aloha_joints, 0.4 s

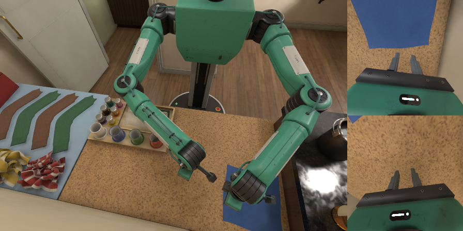R joints 79 10 -83 64 79 -90 -17, 697 -10 95, -2 0 -100, 95 -33 -2, 32. L joints 84 19 -91 56 -93 84 -72, 764 162 94, -1 0 -100, 95 -31 -1, 32. Torso joints 627. Base. Camera 872 -23 817, -51 -12 -85, -18 98 -3
[1.465, 0.336, -1.595, 0.969, -1.622, 1.469, -1.254, 0.29, 1.376, 0.173, -1.449, 1.123, 1.373, -1.569, -0.300, 0.29, 0.627, 0.000, 0.000, 0.000]

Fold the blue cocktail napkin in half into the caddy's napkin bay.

[1.440, 0.328, -1.604, 0.948, -1.635, 1.441, -1.266, 0.29, 1.347, 0.159, -1.460, 1.096, 1.346, -1.536, -0.310, 0.29, 0.627, 0.000, 0.000, 0.000]
